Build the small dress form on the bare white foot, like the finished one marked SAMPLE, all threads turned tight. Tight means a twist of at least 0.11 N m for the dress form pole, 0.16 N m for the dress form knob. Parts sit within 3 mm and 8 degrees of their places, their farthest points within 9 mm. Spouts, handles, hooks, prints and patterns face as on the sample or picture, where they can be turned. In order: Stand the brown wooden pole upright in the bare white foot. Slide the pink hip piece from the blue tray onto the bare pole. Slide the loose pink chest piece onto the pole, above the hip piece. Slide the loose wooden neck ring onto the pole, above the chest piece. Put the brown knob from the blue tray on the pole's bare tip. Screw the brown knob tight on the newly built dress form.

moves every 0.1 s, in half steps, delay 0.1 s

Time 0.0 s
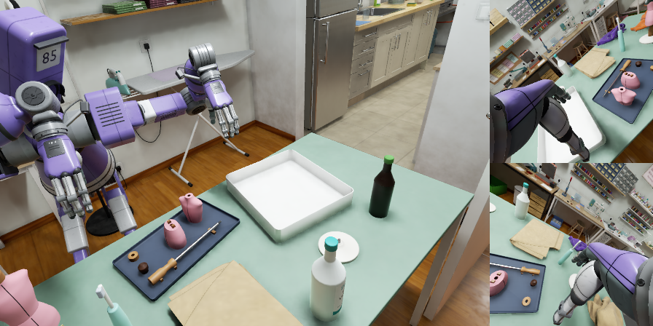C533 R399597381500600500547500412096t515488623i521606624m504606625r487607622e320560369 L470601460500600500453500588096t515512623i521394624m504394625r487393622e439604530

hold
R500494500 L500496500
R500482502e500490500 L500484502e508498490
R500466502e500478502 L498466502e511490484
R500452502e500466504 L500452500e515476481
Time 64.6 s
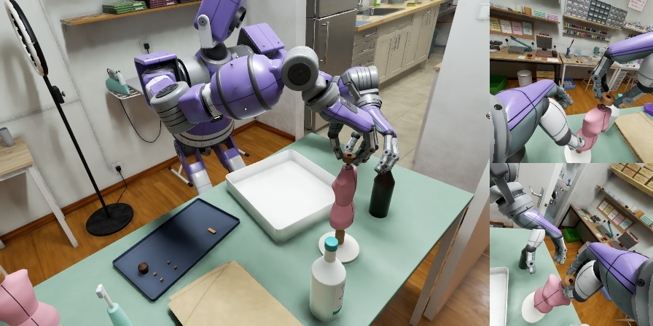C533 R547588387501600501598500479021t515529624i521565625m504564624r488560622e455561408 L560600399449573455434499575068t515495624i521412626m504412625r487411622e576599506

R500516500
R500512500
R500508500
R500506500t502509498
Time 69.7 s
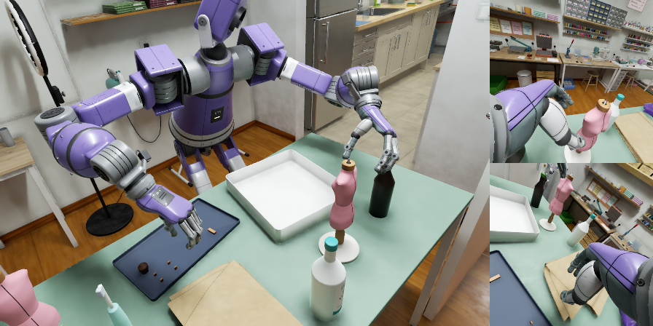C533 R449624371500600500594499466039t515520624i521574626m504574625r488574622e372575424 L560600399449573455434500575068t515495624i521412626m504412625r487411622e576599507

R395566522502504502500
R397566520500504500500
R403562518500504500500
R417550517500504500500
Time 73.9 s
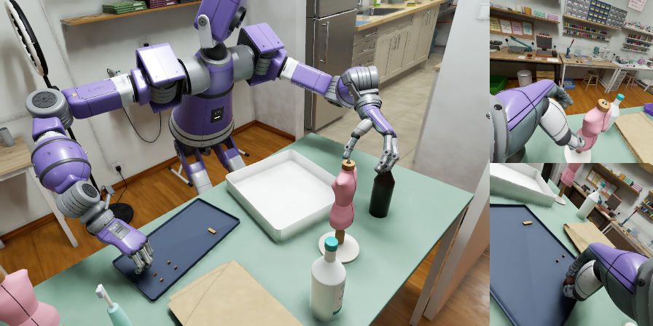C533 R417652377499600500592501462018t515530624i521562626m504563626r488556622e360568439 L560601399449573455434499575068t515495624i521412626m504412625r487411622e576599506

R500474500
R500486500
hold
hold
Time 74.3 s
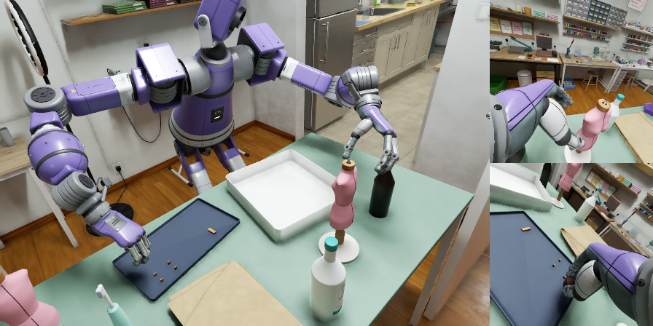C533 R417645377499600500592501462018t515530624i521562626m504563625r488556622e359566441 L560600399449573455434500575068t515495624i521412626m504412625r487411622e576599507

hold
R512494500500498500500
R526486501
R550474504
R568464507500498500500
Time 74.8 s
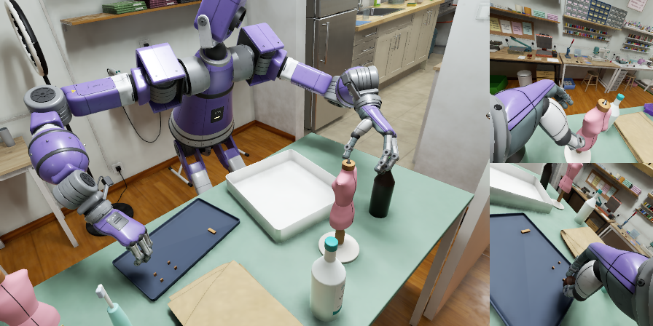C533 R419644377499600500593501462018t515530624i521562626m504563625r488556622e359566440 L560600399449573455434500575068t515495624i521412626m504412625r487411622e576599507

R590454507500496498500
R600448508500496498500
R608442508500494500500
R608442508500494500500
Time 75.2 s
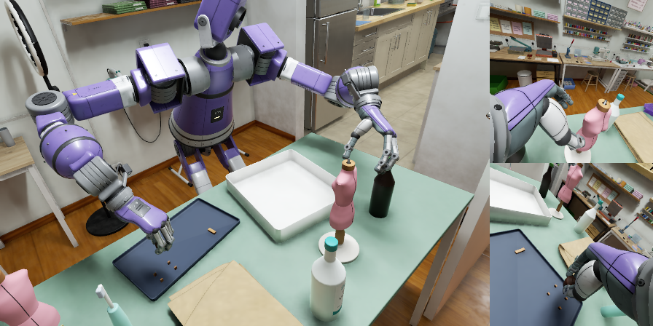C533 R436635379500600500593500464018t515530624i521562626m504563625r488556622e362569436 L560600399449573455434500575068t515495624i521412626m504412625r487411622e576599506

R610442508e546528446
R606444508502496498500e556518442
R608442508
R606446510500496500500
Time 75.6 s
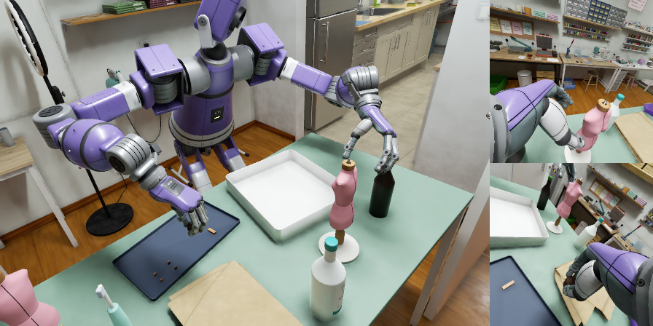C533 R458623380500600500595500467018t515530624i521562626m504563625r488556622e372575425 L560600399449573455434500575068t515495624i521412626m504412625r487411622e576599506

R606446510500496500500
R608444508500494498500
R608444508
R606444508500496500500e594488456
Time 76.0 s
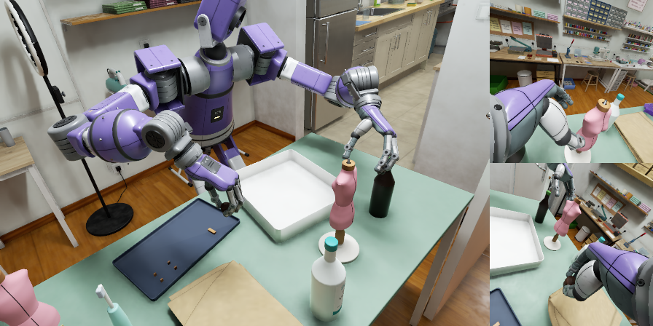C533 R480612382500600501596500470018t515530624i521562626m504563625r488556622e388577413 L560601399449573455434500575068t515495624i521412626m504412625r487411622e576599507

R606442508498496500500e602478460
R604444508498496500500e603474468
R604446510500496498500
R606446508500496498500
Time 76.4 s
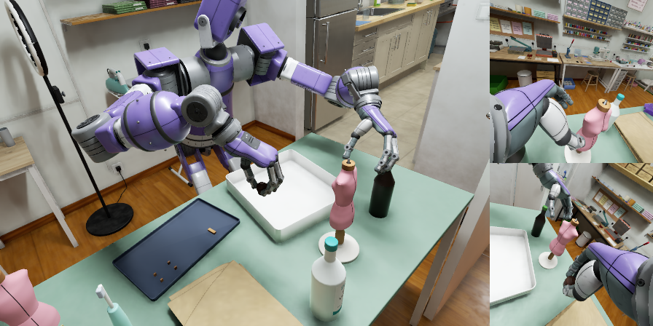C533 R499601384500600501596500473018t515530624i521562626m504563625r488556622e409574404 L560601399449573455434500575068t515495624i521412626m504412625r487411622e576599506

R606444508500496498500
R606444508500496500500
R606444508498496500500
R604448508498496498500
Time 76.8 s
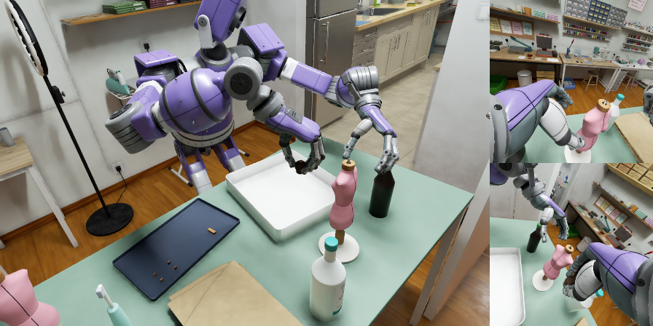C533 R524588386500600501597500476018t515530624i521562626m504563625r488556622e432567403 L560600399449573455434500575068t515495624i521412626m504412625r487411622e576599506

R592460507498496498500e591460525
R576474507500496498500
R552492504
R532512501
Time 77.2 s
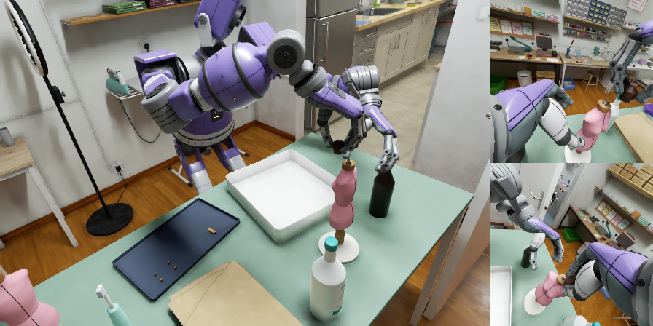C533 R541580387500600501598500479018t515530624i521562626m504563625r488556622e452559408 L560600399449573455434500575068t515495624i521412626m504412625r487411622e576598507

R514514499
R506514500
R500510500
hold
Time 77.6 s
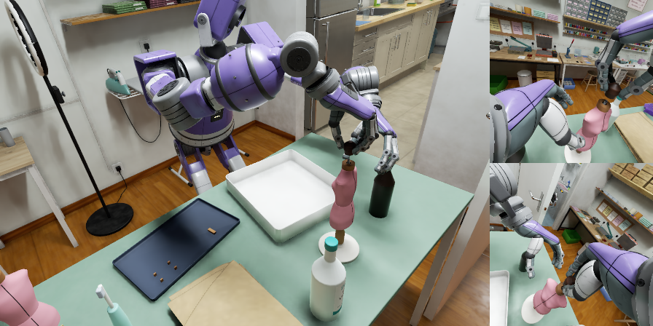C533 R548582388501600501598499479018t515530624i521562626m504563625r488556622e457560409 L560601399449573455434499575068t515495624i521412626m504412625r487411622e576598507

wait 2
R500500500
R500502500
R500506498498500502500
R500508498
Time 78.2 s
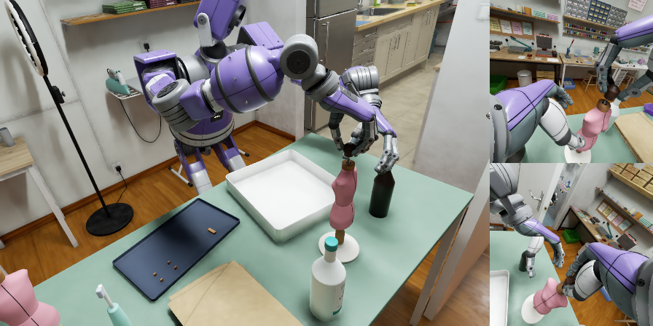C533 R547583388501600501598499479018t515530624i521562626m504563625r488556622e456561409 L560600399449573455434500575068t515495624i521412626m504412625r487411622e576598507

R500510500
R500510500
R500510498
R500508500
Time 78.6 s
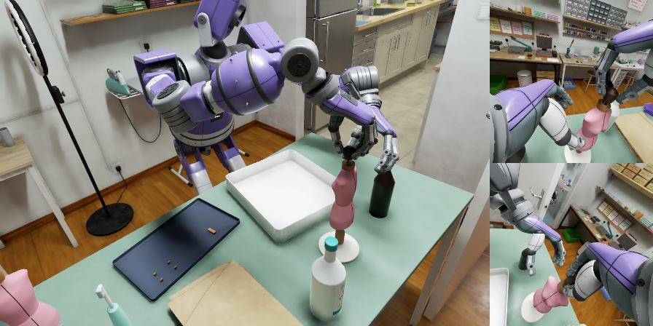C533 R547585387500600500598500479018t515530624i521562626m504563625r488556622e456561409 L560600399449573455434500575068t515495624i521412626m504412625r487411622e576598507

R500506500
R500506500
hold
hold
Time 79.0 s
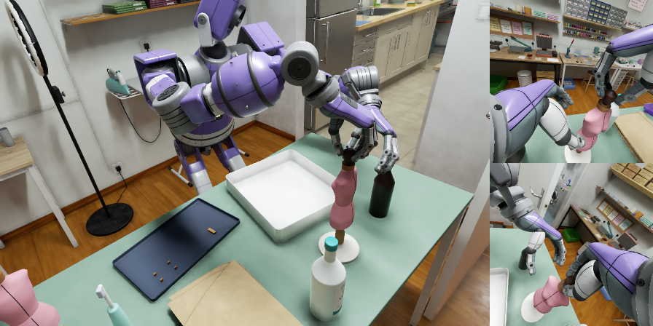C533 R547586387500600500598500479018t515530624i521562626m504563625r488556622e456562409 L560600399449573455434499575068t515495624i521412626m504412625r487411622e576598507

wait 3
R498500500
hold
hold
R498500500500504502500
R500502500500510500500
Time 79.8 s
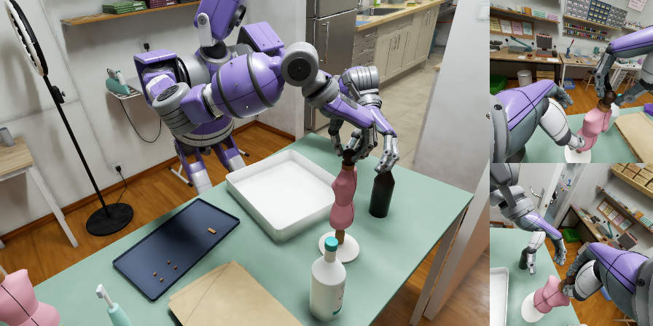C533 R547586387500600500598500479017t515530624i521562626m504563625r488556622e456562409 L560601399449573455434499575068t515495624i521412626m504412625r487411622e576598507

R500504500500518500500
R500504500500522500500
R498502500500524500500
R498504500500524500500t503516495i500489496
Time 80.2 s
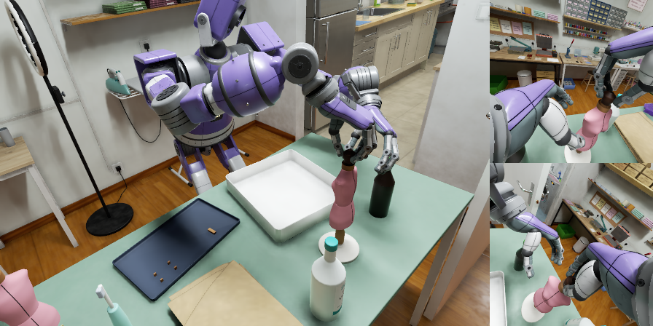C533 R548587387500600500595500469017t515530624i521562626m504563625r488556622e455562408 L560600399449573455434499575068t515495624i521412626m504412625r487411622e576598507

R498504500500518500500
R500504498500512502500
hold
hold
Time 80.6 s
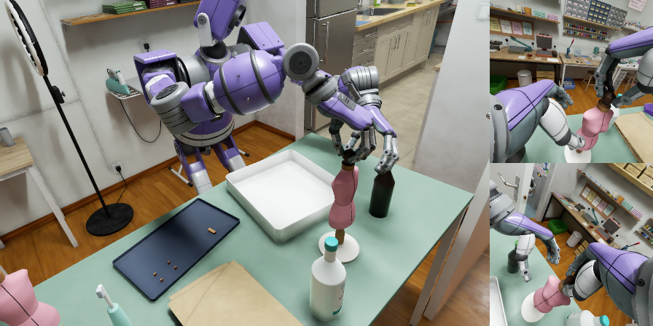C533 R548587387500600500590500456017t516530624i522562626m504563625r488556622e455562408 L560600399449573455434500575068t515495624i521412626m504412625r487411622e576598507

R498502500
hold
Rt501512497i499492498m500495499
Rt500504499i500497499m500498499
Rt500499500i500501500m500501500r500501500
Rt500499500i500501500r500502500
Rt500498500i500501500m500502500r500503500
Rt500497500i500502500m500502500r500503500
R500502500t500494500i500507500m500505500r500507500
Rt500492500i499511499m500508500r500513500
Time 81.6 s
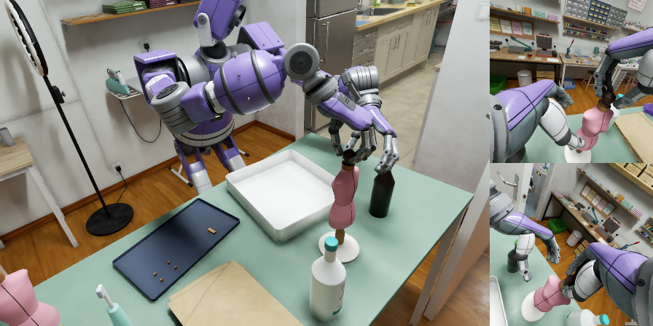C533 R547587387500600500590500456023t516528624i522565626m504566626r488559622e455562408 L560600399449573455434499575068t515495624i521412626m504412625r487411622e576598507

Rr500511500
Ri499504500r500510500
hold
Ri500499500
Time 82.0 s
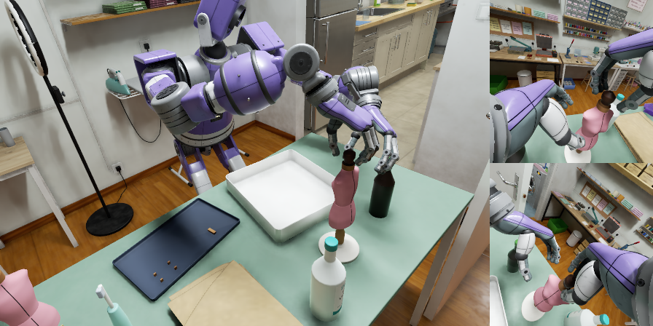C533 R547587387500600500590500456038t515521624i521575625m504574626r488571622e455562408 L560600399449573455434500575068t515495624i521412626m504412625r487411622e576598507

R500498500
R500490500
R498480500500502500500
R492468498502506498500
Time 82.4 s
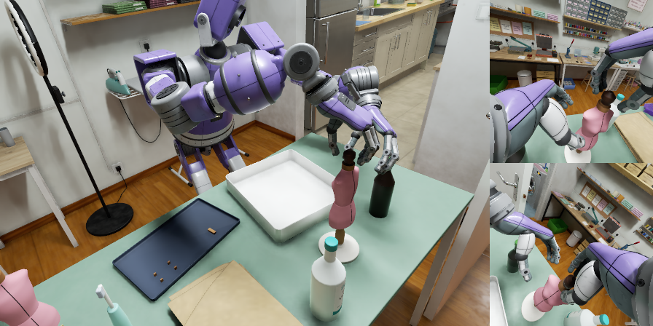C533 R547586387500600500590500456039t515520624i521574625m504574626r488575622e455561408 L560600399449573455434499575068t515495624i521412626m504412625r487411622e576598507

R480462495506510496500 L500498500t500496500i500502500m500503500r501502500
R456466486514516493500 L500488500504502496500t500491500i500507500m500508500r501508500
R433478479521522487500e429502477 L502472502508504490500t500487500i500511500m500512500r500511500
R415504473529528481500 L502444502515508483500t500489500i500511500m500511500r500511500
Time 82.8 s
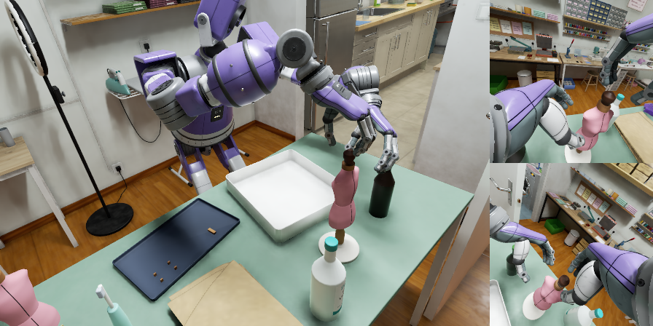C533 R543580386503600504587500450039t515520624i521574625m504574626r488575622e452559408 L561600399449574456434499575062t515491624i521414626m504415625r488414622e576598506

R413530473533530475500 L500426500521510475500t500497500i500505500m500505500r500505500
R423562473537530471500 L492416492527514467500t500498500i500504500m500503500r500504500
R441578478537528467500 L481418481531516463500r500502500
R457594482537526465500 L463434465535518461500t501493499i500505499m500503499
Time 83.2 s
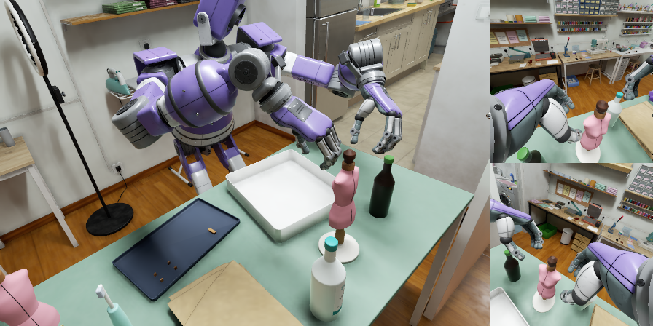C533 R529582382519596521576499435039t515520624i521574625m504574626r488575622e431568403 L561589399458584467438499579043t515483624i521424626m504425625r488423622e576584497

R467602485535526461500e413588517 L448452452536518459500t501500500i500501500m500501500
R474596487529524463500e427574521 L444472448533518463500t501500500m500499500
R478584489525522469500 L448480450527516467500t500502500m500499500
R486558493517516477500 L461486463519512477500i500499500
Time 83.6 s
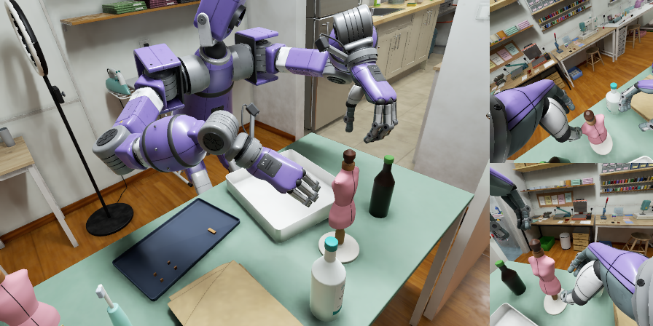C533 R522601379547580537563500422039t515520624i521574625m504574626r488575622e414586406 L554577393480598494448495585038t515480624i521427625m504427625r488425622e564566477

R490540498511510484500 L477494477511506484500
R496518500 L492498490504502492500
hold
hold
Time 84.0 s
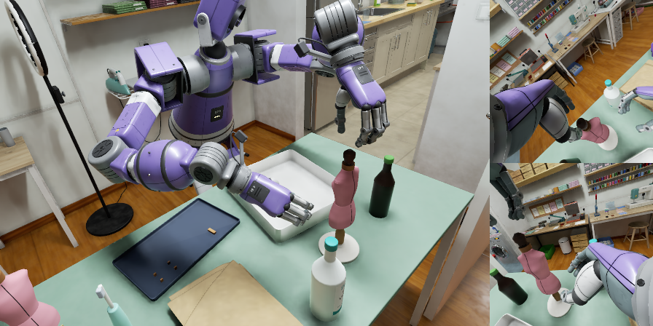C533 R519612378562567540554500416039t515520624i521574625m504574626r488575622e408593409 L547575386496600508453491588040t515481624i521426626m504426625r488425622e554558469

hold
L498500500
hold
R502500500
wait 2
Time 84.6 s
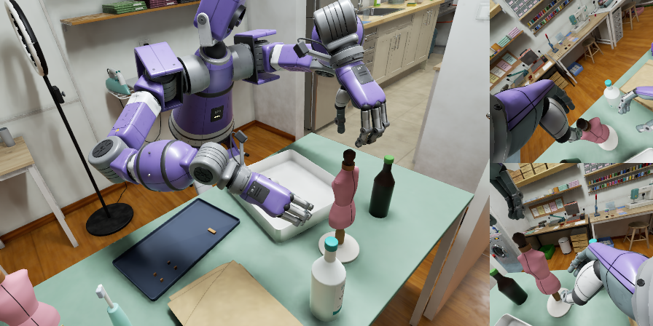C533 R519612378562567540554500416039t515520624i521574625m504574626r488575622e408593409 L547575386496600508453491588040t515481624i521426626m504426625r488425622e554558469

hold
R502500500 L502500502
R506500502 L506500504 B500500498
R510500506500498500500 L510500506 B501500496
R514500509500496500500 L514500511500498500500 B501500493
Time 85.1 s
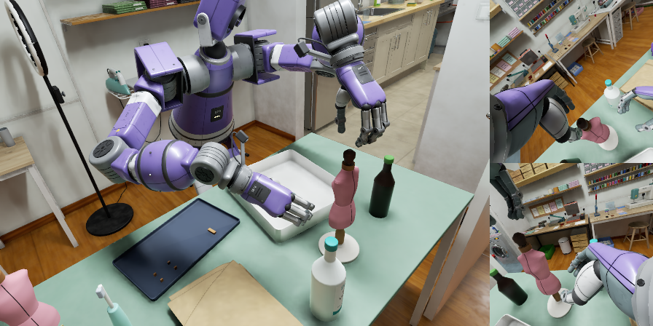C533 R520612378562567540554500416039t515520624i521574625m504574626r488575622e408593409 L547575386496600508453491588040t515481624i521426626m504426625r488425622e555558470

R518500511 L517500515500496500500 B502499491
R524500513500496500500 L519500519500494500500 B502499489
R525500517500494500500 L523500521500494500500 B502499488
R529502519500494500500 L527500525500494500500 B503499486
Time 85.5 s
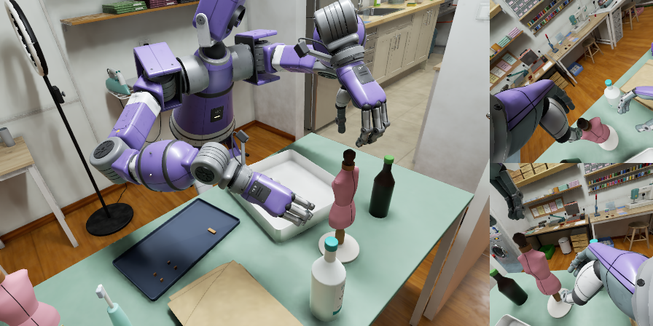C533 R520612378562567540554500416039t515520624i521574625m504574626r488575622e408593409 L547575386496600508453491588040t515481624i521426626m504426625r488425622e557559469

R533500521500494500500 L531500529502494500500 B503498484
R535500521500492500500 L535500531502494500500e531498527 B503498482
R537500523500492500500 L537502531500492500500e533504529 B503498480
R541500530500492500500 L539498537500490500500e533504529 B504498479
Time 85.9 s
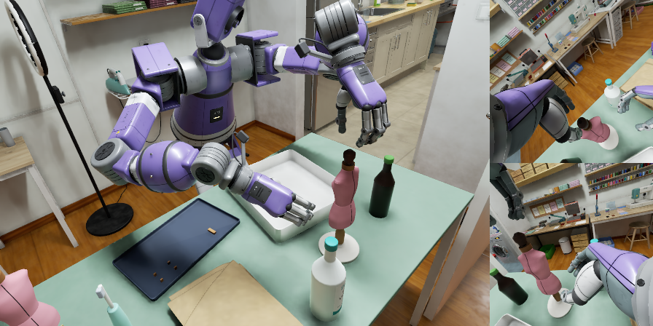C533 R520612378562568540555500416039t515520624i521574625m504574626r488575622e409594409 L548575387496600508454491588040t515481624i521426626m504426625r488425622e560560467

R547500532500492500500 L543500540500490500500 B505498478
R547502530500490500500 L543500538500492500500 B505498477
R549498530500490498500e538498495 L545500540500492500500 B504497476
R549500532500490500500e538496495 L546500544502490500500 B504497475
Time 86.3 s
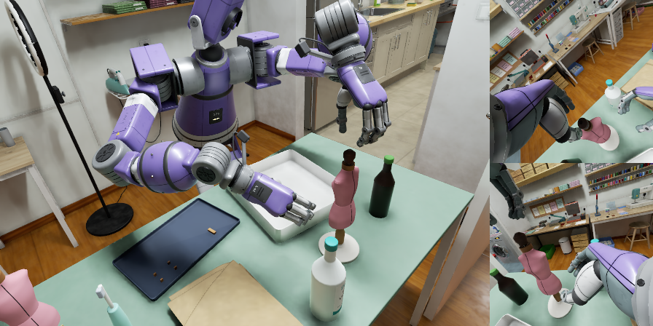C533 R520612378562568540555500416039t515520624i521574625m504574626r488575622e409595409 L548575386496600508454491588040t515481624i521426626m504426625r488425622e564562465

R549498532500490500500e538498495 L544500544502490500500 B504498475
R551502534500490500500 L546502546500490500500 B505498474
R553500532500490500500 L550502544500490500500 B505498474
R551500532500490500500 L548498542500488500500 B505497475
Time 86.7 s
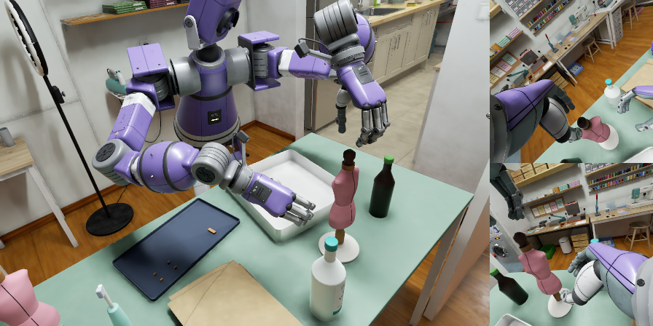C533 R520612378562567540555500416039t515520624i521574625m504574626r488575622e409595409 L548575387496600508454491588040t515481624i521426626m504426625r488425622e567564463

R549500534500490500500 L544498544502490500500 B505497475
R547500534500490500500 L544500544502490500500 B504497476
R547500530500490500500 L543502540500490502500 B504498477
R545500530500490500500 L543500540500490500500 B504498477
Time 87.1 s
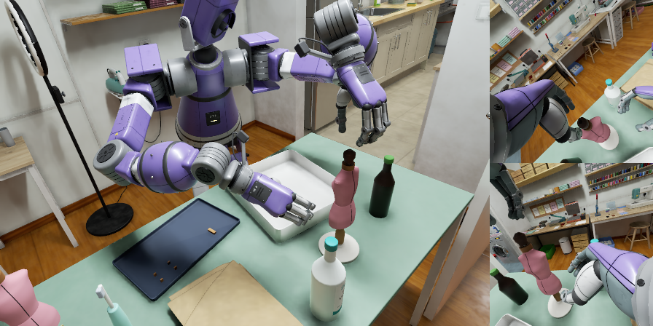C533 R520612378562567541555500416039t515520624i521574625m504574626r488575622e410595410 L548575387496600508453491588040t515481624i521426626m504426625r488425622e569565460

R543500528500492500500 L541498538500492500500 B504498478
R541500526500492500500e530496497 L539500533500492500500 B504498479
R537500523500494500500e528494497 L535502531500492500500 B504498481
R535500523500494500500e526496499 L533500531502494500500 B503498482
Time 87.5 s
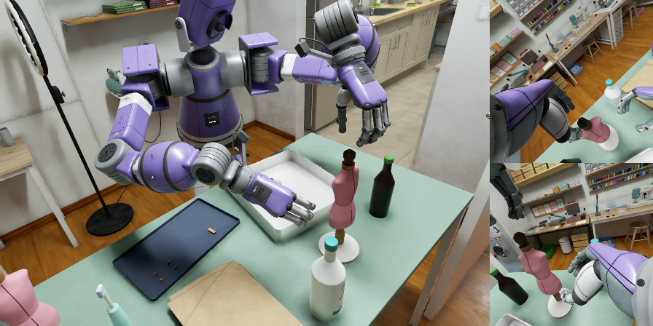C533 R520612378562567540555500416039t515520624i521574625m504574626r488575622e410596410 L548575387495600507453491588040t515481624i521426626m504426625r488425622e571567458

R531500521500494498500e524500499 L529500527502494500500 B503499484
R527500519500494500500 L525500525500494500500 B502499486
R523500515500494500500 L523500519500494500500 B502499488
R522500513 L519498517 B502499490
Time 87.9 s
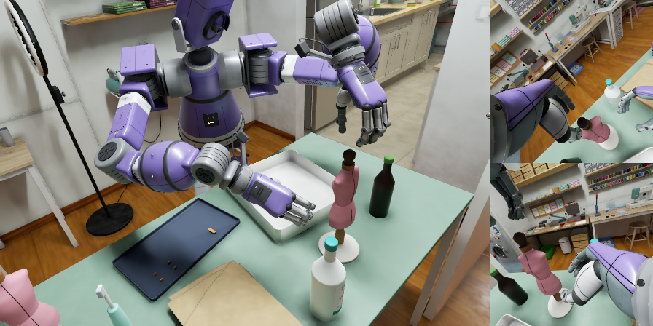C533 R520612378562567540555500416039t515520624i521574625m504574626r488575622e410595411 L548575387495600508453491588040t515481624i521426626m504426625r488425622e572568457

R516500511500498500500 L514500513500498500500 B502499492
R512500506500498500500 L510500508500498500500 B501499495
R506500504 L506500506 B500499497
hold
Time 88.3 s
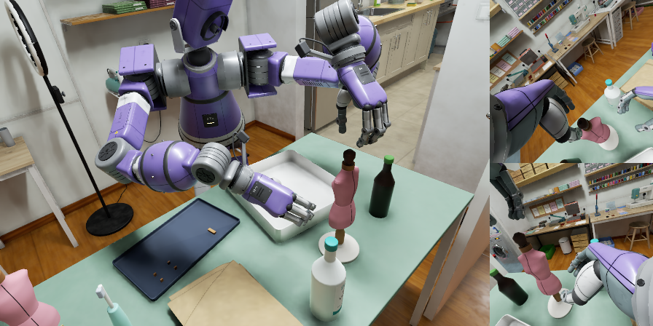C533 R520612378562567540555500416039t515520624i521574625m504574626r488575622e410595411 L548575387495600508453491588040t515481624i521426626m504426625r488425622e572568456

hold
hold
R500502500t500499500 Li500501500
R502512500498500498500t500494500i500506500m500506499r500506500 L500506500502506500500
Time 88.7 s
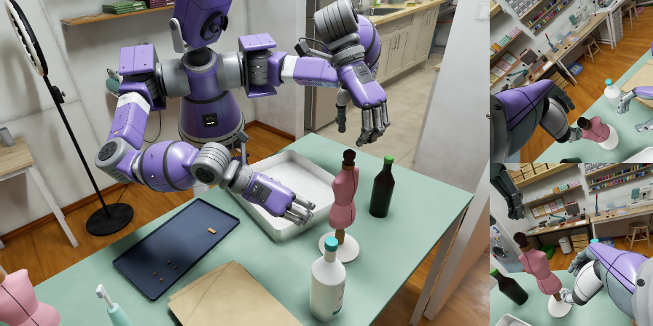C533 R520612379562567540554500416039t515520624i521574625m504574626r488575622e410595411 L548575387495600508453491588040t515481624i521426626m504426625r488425622e572568457

R504528500496500494500t500488500i500512500m500512499r500511500 L500514500502514500500e508498512
R508556500494500488500t500488500i500512500m500512500r500511500 L500528498504526502500e511498518
R514580501491500482500 L498538496506532504500e511506518
R526604505489498478500 L498546496508528504500e508512512
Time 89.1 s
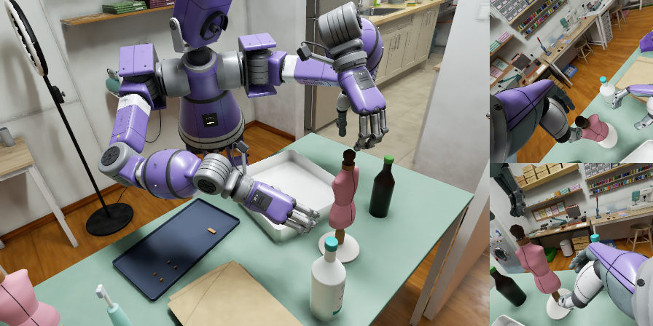C533 R522620379566565538554494416062t515509624i521586625m504586625r488585622e410599413 L548579387496599511465488593040t515481624i521426626m504426625r488425622e573568459

R536606509487498475500 L498544496508512502500
R551600516487500477500 L502534498506478502500
R561584520489500482500 L502522498504444502500
R571566525492500488500 L502508500502416500500e489474482
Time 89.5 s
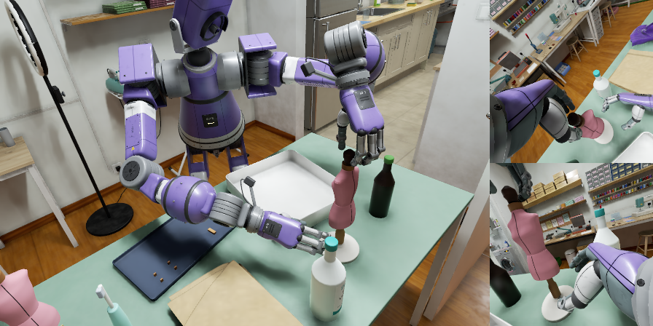C533 R530640381575556534553478418065t515507624i521587625m504587625r488587622e416614421 L548587386493599516463483591040t515481624i521426626m504426625r488425622e574570460

R569550527496500494500e577516533 L502502502502398500500e487444479
R563536526e565500520 L504498502500388500500e481428477
R549530520498500500500e554496514 L502500502500388500500e473430471
R536526513e544494514 L502500502500388498500e465420471
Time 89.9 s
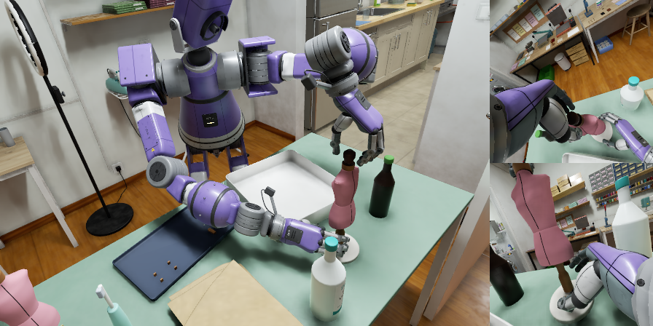C533 R544650386577554533553474419065t515507624i521587625m504587625r488587622e431619429 L548587386484598508412482544040t515481624i521426626m504426625r488425622e571562456

R524524509e532496511 L502500502500388498500e457414472
R512520504e522498509 L502498504500388498500e451418474
R506520500e516500509 L502500504500388498500e449434472
R500518498e512500506 L502500502500398498500e451452474
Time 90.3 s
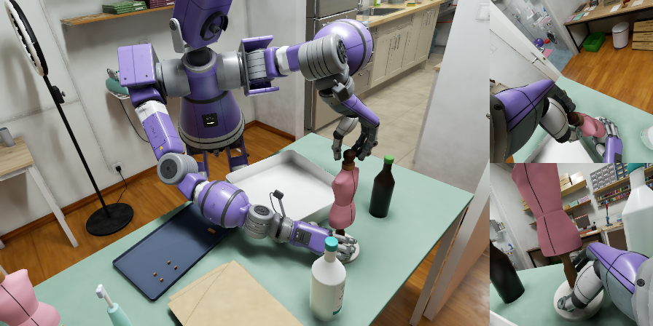C533 R548654388578554533553474419065t515507624i521587625m504587625r488587622e438619432 L548587387483598495407482468040t515481624i521426626m504426625r488425622e563545450

R500516500e508500506 L502502500500414500500e461468479
R500516502t497501500e506502506 L500500500500438500500
R500514504 L500500500500460500500e482490489
R500514504t494501500r499501500 L502502500500480500500
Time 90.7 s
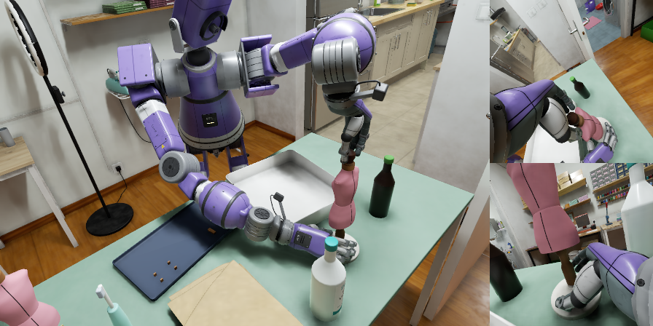C533 R548656387577554534553475419066t520506624i521587625m504587625r489587622e440617432 L548587387489598487437483424040t515481624i521426626m504426625r488425622e555538445

Rt493501500r498501500
Rt491501500
Rt490501500r497500500 L502502498
hold
R502514504t489501500
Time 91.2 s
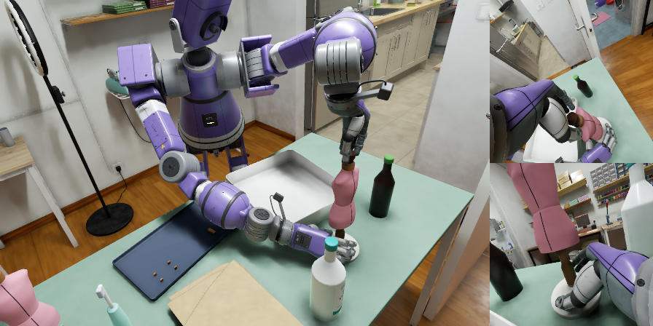C533 R548656387577554534553475419065t520507624i521587625m504587625r489587622e440617432 L548587387490598486442482421040t515481624i521426626m504426625r488425622e554537445

Rt488500499 L502502498
L504504496
Rt487500499r498500500
Rt487501499
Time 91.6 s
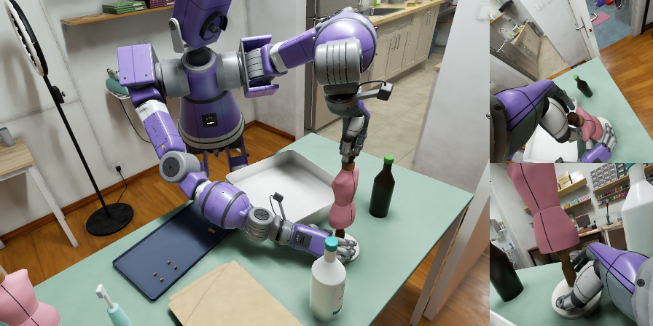C533 R548655388577553534553475419065t519507624i521587625m504587625r488588621e441617432 L548587387490598486441482421040t515481624i521426626m504426625r488425622e554537445

Rt486501499r498500500
Rt485501499
Lt500495500i500506500m500505500r500506500
Rt485501499 Lt500490500i500512500m500511500r500512500
Rt484501499 Lt500489501i500513500m500511501r500513500
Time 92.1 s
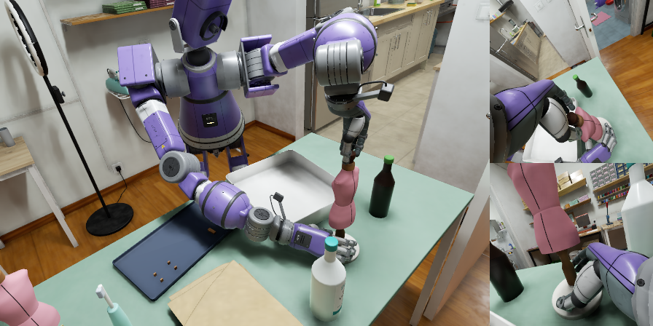C533 R548655388577553534553475419065t518507624i521587625m504587625r487588621e441617432 L548587386490598486441482421035t515479624i521430626m504428625r488428622e554538445

Rr499499500 Lt500490500i500506499m500510500r500506500
Rt483501498 Lt500498500i500502500m500505500r500505499
Lt500498499i500504499m500500499r500506500
Lt500494498i500507499m500501499
